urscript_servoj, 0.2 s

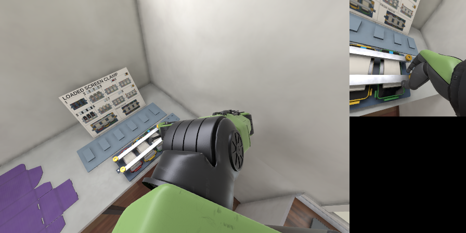R joints -36 46 119 -70 87, 287 -405 69, -1 2 -100, 58 -81 -2, 16, tips 16 26 124, 15 70 126, 6 44 74, -10 40 66. Torso joints 821. Base. Head -68 53. Camera 80 -70 769, 22 -56 -79, -93 -37 0
servoj([-0.6260, 0.8041, 2.0818, -1.2270, 1.5147])
rq_move(212)
set_thumb([0.016, 0.026, 0.124])
set_index([0.015, 0.070, 0.126])
set_middle([0.006, 0.044, 0.074])
set_ring([-0.010, 0.040, 0.066])
set_torso([0.821])
set_base([0.000, 0.000, 0.0000])
set_head([-1.1906, 0.9181])

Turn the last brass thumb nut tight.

servoj([-0.7481, 0.9066, 2.0952, -1.1736, 1.6426])
rq_move(209)
set_thumb([0.016, 0.025, 0.124])
set_index([0.015, 0.069, 0.126])
set_base([0.000, 0.000, 0.0012])
set_head([-1.1882, 0.9181])
